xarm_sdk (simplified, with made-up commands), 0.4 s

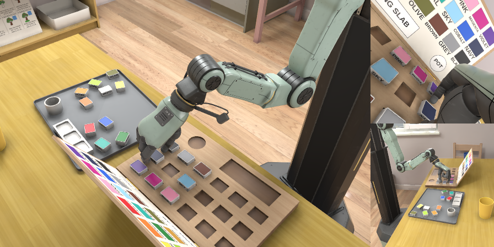R 625 -22 909, 6 -28 -96, 98 21 0, 22, tips 19 28 149, 20 85 150, 8 53 83, -14 50 74. Base. Camera 865 564 1607, -36 -64 -68, -87 49 0
arm.set_servo_cartesian([624.8, -21.7, 909.1, 180.0, 16.6, 102.0])
arm.set_gripper_position(163)
arm.move_thumb(19.1, 28.0, 149.0)
arm.move_index(19.7, 85.3, 150.1)
arm.move_middle(8.5, 52.9, 83.3)
arm.move_ring(-14.1, 49.8, 74.0)
base.move(0.0, 0.0, 0.0)

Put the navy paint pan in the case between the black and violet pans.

arm.set_servo_cartesian([624.6, -30.1, 924.5, 180.0, 16.1, 99.2])
arm.set_gripper_position(159)
arm.move_thumb(19.3, 27.9, 149.0)
arm.move_index(19.7, 84.5, 150.2)
arm.move_middle(8.1, 51.8, 89.1)
arm.move_ring(-13.1, 48.7, 79.0)
